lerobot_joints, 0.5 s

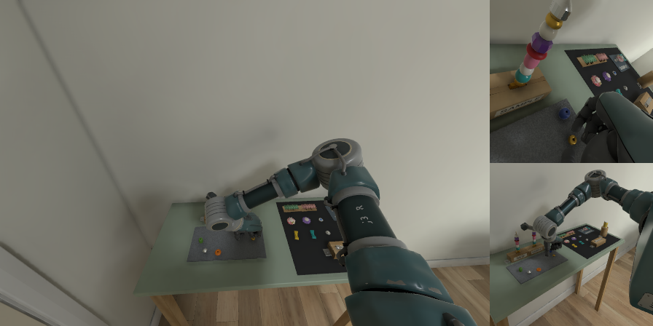R joints 101 36 -123 112 73 -97 156, 479 -186 30, 0 -1 -100, 19 -98 1, 12, tips 17 27 106, 18 66 107, 6 44 74, -10 40 66, -21 39 59. Torso joints 630. Base. Camera 137 -37 574, 79 -32 -53, -38 -93 0
{"j1.pos": 101.0, "j2.pos": 35.5, "j3.pos": -122.7, "j4.pos": 111.6, "j5.pos": 72.6, "j6.pos": -96.5, "j7.pos": 156.0, "grip.pos": 13, "thumb_x.pos": 17.3, "thumb_y.pos": 27.2, "thumb_z.pos": 106.0, "index_x.pos": 17.6, "index_y.pos": 65.5, "index_z.pos": 107.2, "middle_x.pos": 6.4, "middle_y.pos": 43.8, "middle_z.pos": 73.9, "ring_x.pos": -9.7, "ring_y.pos": 39.8, "ring_z.pos": 65.8, "little_x.pos": -21.4, "little_y.pos": 38.8, "little_z.pos": 59.4, "t1.pos": 629.9, "forward.pos": 0.0, "left.pos": 0.0, "turn_left.pos": 0.0}

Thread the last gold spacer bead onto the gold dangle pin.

{"j1.pos": 98.5, "j2.pos": 38.4, "j3.pos": -125.0, "j4.pos": 113.3, "j5.pos": 68.3, "j6.pos": -94.6, "j7.pos": 157.2, "grip.pos": 14, "thumb_x.pos": 17.3, "thumb_y.pos": 27.4, "thumb_z.pos": 105.9, "index_x.pos": 17.7, "index_y.pos": 67.0, "index_z.pos": 107.3, "middle_x.pos": 6.4, "middle_y.pos": 43.9, "middle_z.pos": 73.8, "ring_x.pos": -9.8, "ring_y.pos": 39.9, "ring_z.pos": 65.9, "little_x.pos": -20.7, "little_y.pos": 38.9, "little_z.pos": 59.0, "t1.pos": 629.8, "forward.pos": -0.1, "left.pos": 0.1, "turn_left.pos": 0.0}
